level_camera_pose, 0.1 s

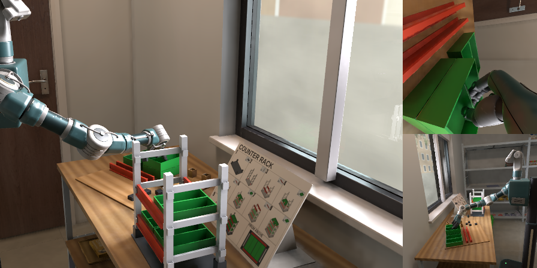R -155 698 1855, 46 74 49, -72 -1 69, 2, tips 15 38 125, 24 55 126, 7 56 125, -10 40 66, -21 39 60. Base. Camera 776, 1 30 95, 100 -2 0
R461675714546574549428499569002t500500500i500500500m500500500r500500500l500500500 B500500500

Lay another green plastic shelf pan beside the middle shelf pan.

R461674714546574549428499569000t500501500i500498500m500499500
